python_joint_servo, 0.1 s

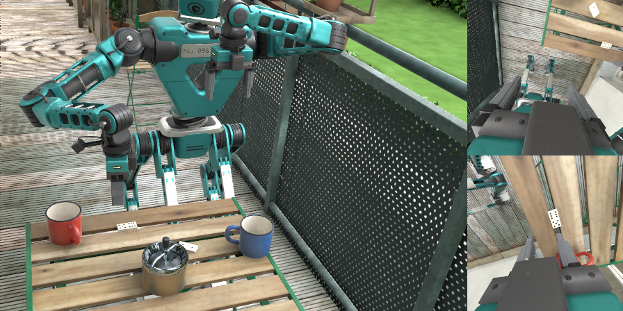R joints 43 58 -39 107 71 -105 -45, 421 -326 784, -1 0 -100, 99 -16 -1, 46. L joints 109 11 -78 98 -68 103 -89, 346 -23 1004, 0 0 -100, 0 -100 0, 94. Torso joints 69. Camera 1473 -508 1506, -79 37 -49, 37 92 9
right.servo_j([0.756, 1.016, -0.672, 1.868, 1.238, -1.833, -0.788])
right.gripper.move(0.046)
left.servo_j([1.911, 0.188, -1.355, 1.702, -1.195, 1.790, -1.548])
left.gripper.move(0.094)
torso.move(0.069)

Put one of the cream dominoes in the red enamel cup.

right.servo_j([0.840, 0.954, -0.781, 1.777, 1.207, -1.789, -0.917])
left.servo_j([1.912, 0.187, -1.354, 1.699, -1.193, 1.792, -1.549])
torso.move(0.068)
